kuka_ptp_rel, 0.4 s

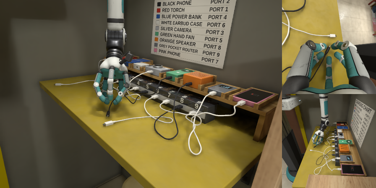R joints 3 71 108 126 -41 106, 356 -150 55, -40 -51 -76, -60 77 -20, 33, tips 0 -25 147, 23 -8 146, 14 20 146, -14 20 146, -23 -7 146. Torso joints 964. Base. Camera 27 -681 300, 62 71 -34, 77 -64 5

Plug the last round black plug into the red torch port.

PTP_REL {A1 0.70, A2 0.71, A3 -0.80, A4 1.20, A5 0.20, A6 -0.23}
GRIP(32.9)
